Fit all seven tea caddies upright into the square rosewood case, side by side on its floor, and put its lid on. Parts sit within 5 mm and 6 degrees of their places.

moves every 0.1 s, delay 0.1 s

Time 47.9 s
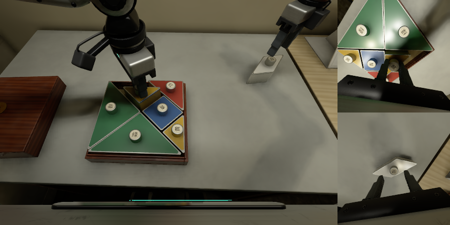C558 R582574352500600500583500555056e610519286 L482575314501600500448500585027e412507300 E500558

L500514497
L500511498
L500508499e503500501
L500505499500500500500
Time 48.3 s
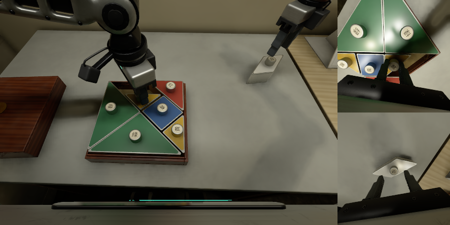C558 R582574352500600500583500555056e610519286 L482582313501600500448500585027e412510301 E500558

L500503499
hold
hold
hold
R500507500501499500500 L500500500500500500515
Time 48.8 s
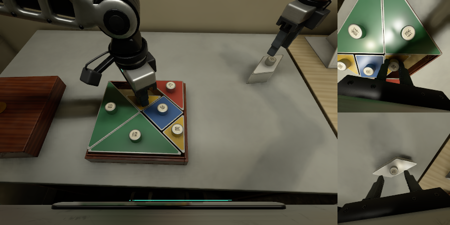C558 R582574352500600500583500555056e610518286 L482583313501600501448500586027e412509301 E500558

R500515500
R501520500
R501521501
R500517501 L500495500
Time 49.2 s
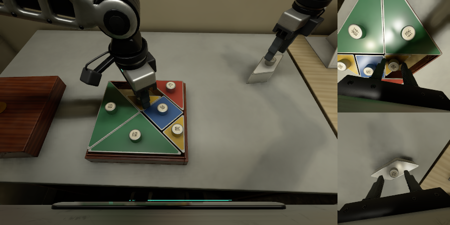C558 R582579352500600500583500556056e610521286 L482583313501600501448500586042e413509301 E500558

R500512500500500500484 L499489500
R500507500 L498483500
R500503500500500500460 L496480500
R500501500 L488483499
